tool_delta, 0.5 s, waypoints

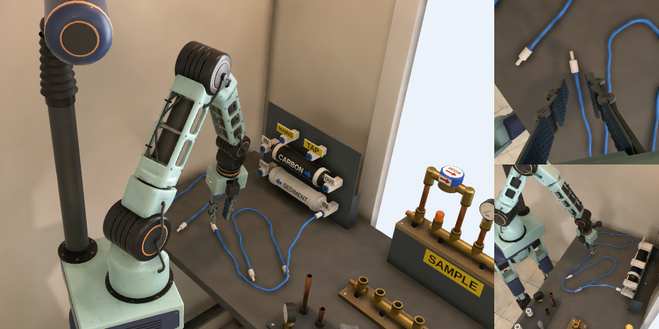R -6 1147 1418, -9 98 17, 89 0 46, 29. Base. Camera 1226, 4 56 82, 100 -6 0

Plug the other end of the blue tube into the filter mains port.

R507499559498498508500
